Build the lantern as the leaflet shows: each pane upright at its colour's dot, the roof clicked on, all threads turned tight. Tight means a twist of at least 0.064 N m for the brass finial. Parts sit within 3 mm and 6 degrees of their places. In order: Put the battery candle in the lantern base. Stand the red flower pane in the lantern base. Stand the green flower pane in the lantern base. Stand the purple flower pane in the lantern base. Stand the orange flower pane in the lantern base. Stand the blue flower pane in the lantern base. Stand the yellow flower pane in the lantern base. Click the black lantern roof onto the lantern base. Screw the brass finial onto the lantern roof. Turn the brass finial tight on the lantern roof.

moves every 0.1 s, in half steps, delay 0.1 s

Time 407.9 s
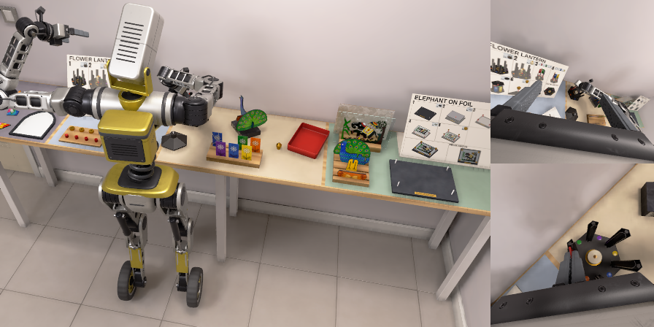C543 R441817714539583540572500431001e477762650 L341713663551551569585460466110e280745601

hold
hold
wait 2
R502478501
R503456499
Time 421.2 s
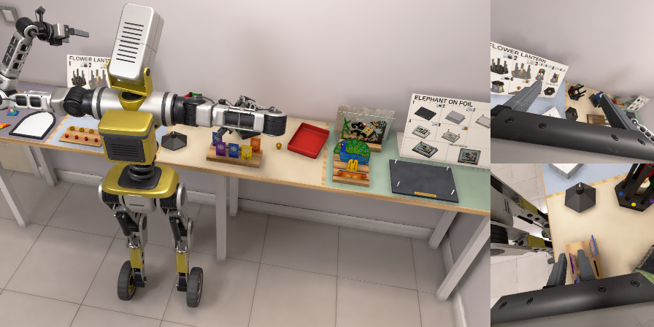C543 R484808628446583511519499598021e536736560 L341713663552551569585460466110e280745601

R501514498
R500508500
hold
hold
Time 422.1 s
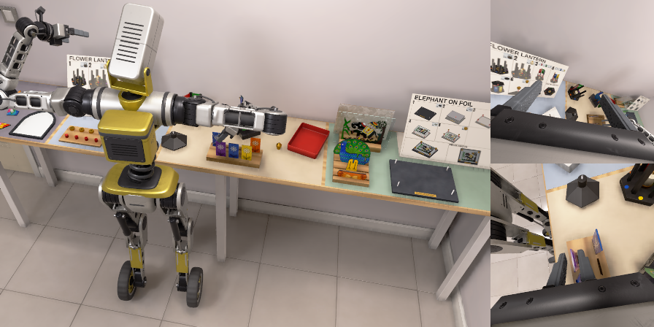C543 R484814627445583510518500598021e537736561 L341713663552551569585460466110e280745601

R500522500
hold
hold
R500500500501500498478
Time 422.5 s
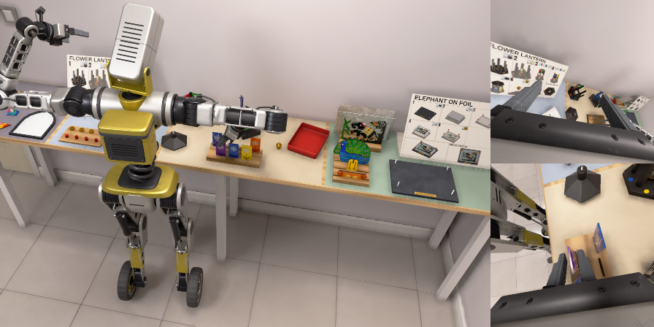C543 R484819627445583510518500598021e537737564 L341713663552551569585460466110e280745601

hold
hold
hold
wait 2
R500476500
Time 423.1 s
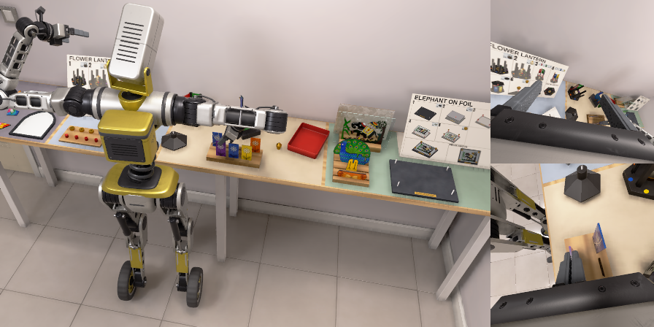C543 R484819627446583510518500598001e537737564 L341713663552551569585460466110e280745601

R500450500
R498424504
R495406509499502502500
R491402525499506502500
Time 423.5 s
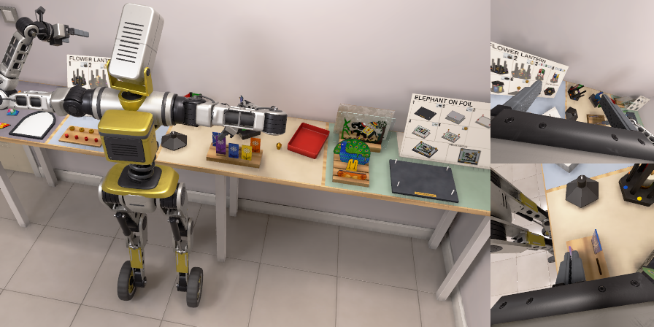C543 R484810628446584511519500598001e536735559 L341713663552551569585460466110e280745601

R487406541500508500500
R479416559500512500500
R475428575501516503500
R470444588501520503500
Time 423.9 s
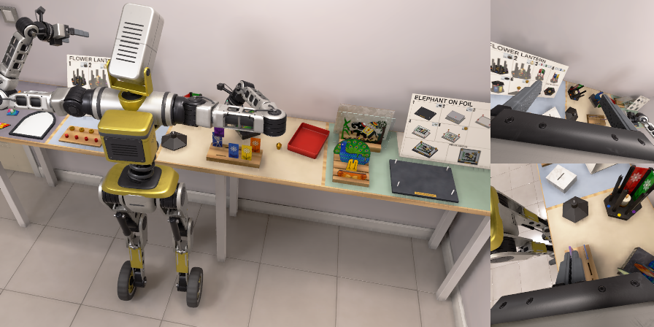C543 R482789636447584514525500597001e537736561 L341713663551551569585460466110e280745601

R469458595500522500500
R468472601500526500500
R467482603502532501500e497514601
R467488603502536501500e492508594
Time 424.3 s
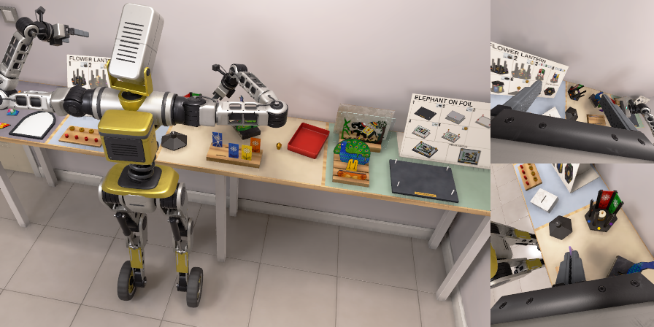C543 R475780656449584522540501592001e539740582 L341713663551551569585460466110e280745601

R470496600503536499500e485504590
R473502595503536499500
R474506589500538500500
R476510581500538500500
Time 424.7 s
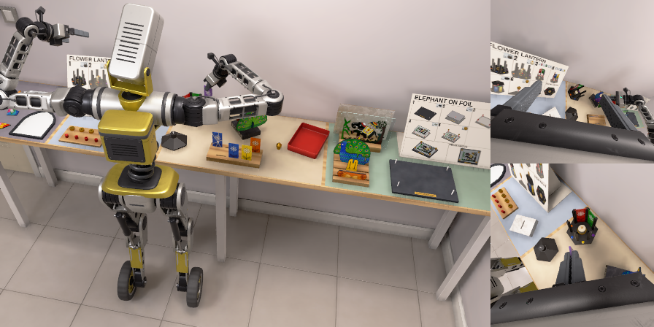C543 R468779677457583535562500578001e536742602 L341713663551551569585460466110e280745601

R478512577502538501500
R481514572503538499500
R483516568501538498500
R485520565500538500500
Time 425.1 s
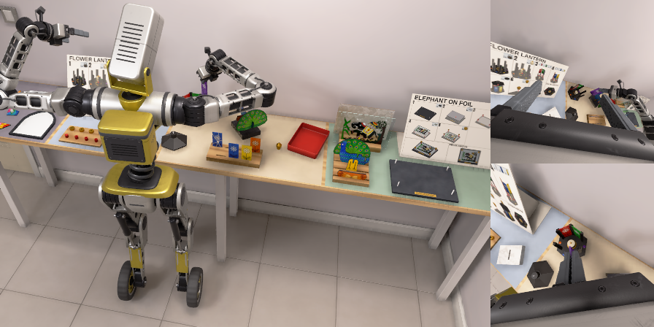C543 R463781694468583545582500558001e529743617 L341713663551551569585460466110e280745601

R485522560500536500500
R489522549500532500500
R494520536501524498500
R497516519501514498500
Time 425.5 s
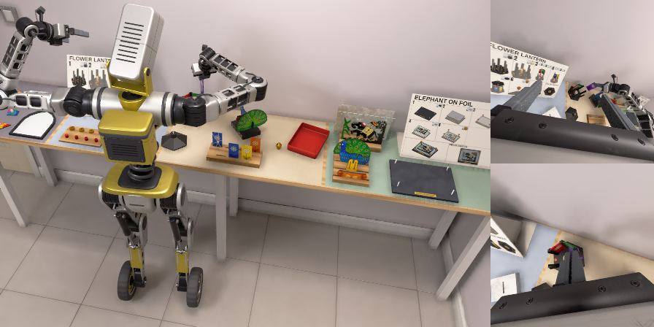C543 R459785707481583552594500534001e521745628 L341713663551551569585460466110e280745601

R499512506500508500500
R502510501
hold
hold
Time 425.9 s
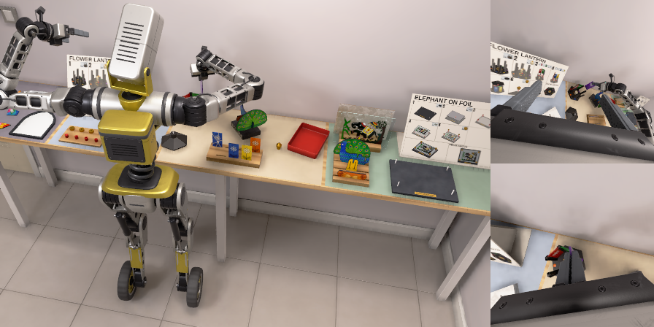C543 R459788709485583553596500527001e519746630 L341713663551551569585460466110e280745601

R500502500
hold
hold
R500506500
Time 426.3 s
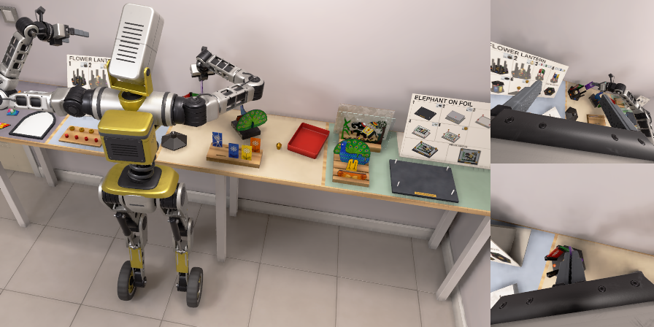C543 R459788710485583553596500527001e519746630 L341713663552551569585460466110e280745601

R501514498
R501520498
R500524500
R500536500e497508501
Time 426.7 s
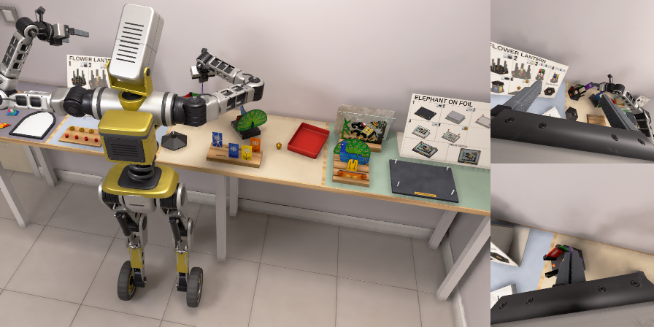C543 R459791709485583553596500527001e519747630 L341713663552551569585460466110e280745601

R500550500e498514499
R500564500e496524500
R500574500e497530496
R500574500
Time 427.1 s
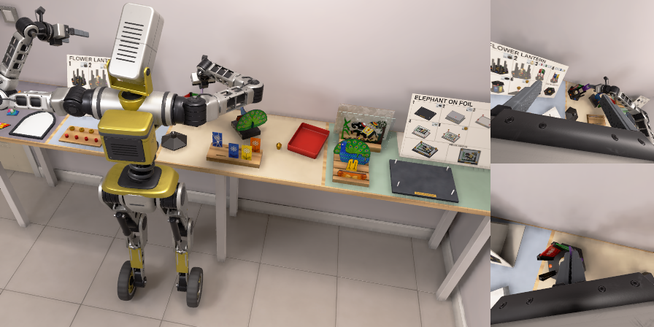C543 R459801709485583553596500527001e519751630 L341713663552551569585460466110e280745601

R500568500
R500548500
R501530498
R501514498
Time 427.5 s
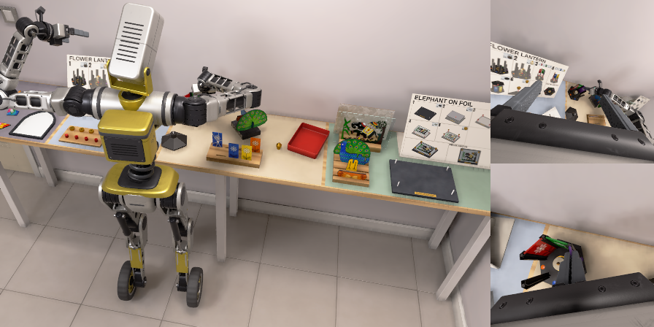C543 R459815709485583553596500527001e517757630 L341713663552551569585460466110e280745601

hold
hold
R500502500500500500520
hold
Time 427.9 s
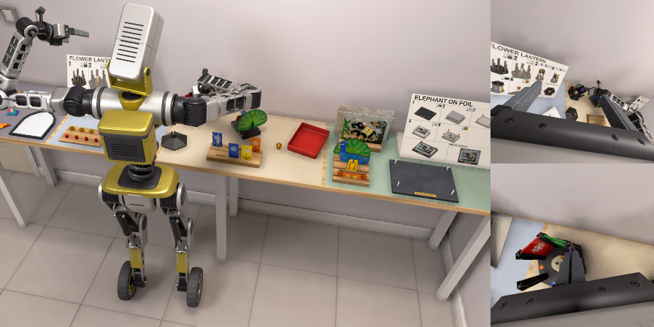C543 R459817709485583553596500527001e517758630 L341713663551551569585460466110e280745601

hold
R499498502
hold
hold
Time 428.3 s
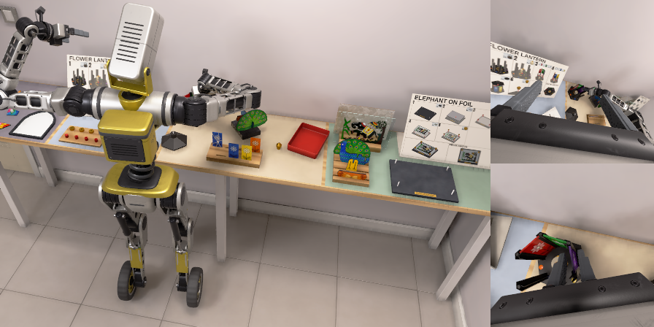C543 R459817709485583553596500527021e517758630 L341713663552551569585460466110e280745601

hold
R500478500
R501456498
R510454490500510500500
